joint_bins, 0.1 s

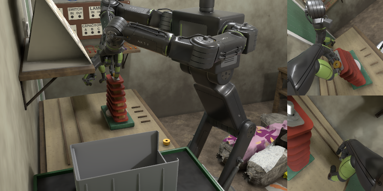R joints 112 56 -122 123 54 -60 80, 475 -219 118, 0 -1 -100, 100 0 0, 23, tips 17 20 106, 17 73 107, 6 44 74, -10 40 66, -22 39 59. L joints 92 16 -78 75 115 -77 -49, 476 -43 221, 1 0 -100, 30 95 0, 17, tips 14 -31 124, 24 -64 125, 6 -61 125, -10 -43 56, -22 -42 51. Torso joints 464. Base. Camera 1092 956 630, -55 -73 -40, -80 61 -1

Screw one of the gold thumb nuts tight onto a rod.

128 128 128 128 128 128 128 62 128 128 128 128 128 128 128 128 128 128 128 128 128 128 128 128 112 131 101 132 100 88 6 128 128 128 128 128 128 128 128 128 128 128 128 128 128 128 128 128 128 128
